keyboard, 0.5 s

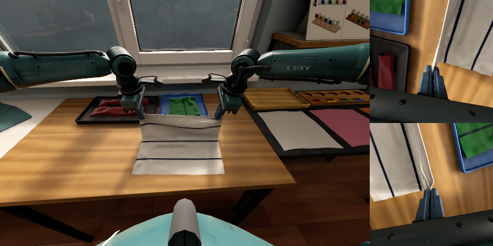R 125 323 409, -16 97 19, 1 -19 98, 2. L -164 322 410, 0 98 19, 0 19 -98, 2. Base. Head 0 41. Camera 447, 0 66 75, 100 0 0

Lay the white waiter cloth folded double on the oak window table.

R> a1 f11 s11 i1 q1 x2 L> a1 f11 s12 i1 x2
